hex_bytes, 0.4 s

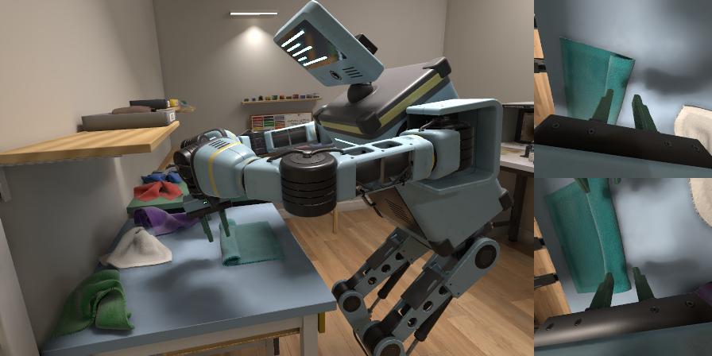R -170 334 881, 22 96 -18, -96 19 -19, 34. L -142 334 739, 17 97 14, -96 20 -19, 34. Base. Camera 1162, -1 25 97, 100 5 0

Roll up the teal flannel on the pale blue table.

7FB83E814877803817B1B80183F81287E7FA7F7B10800800800
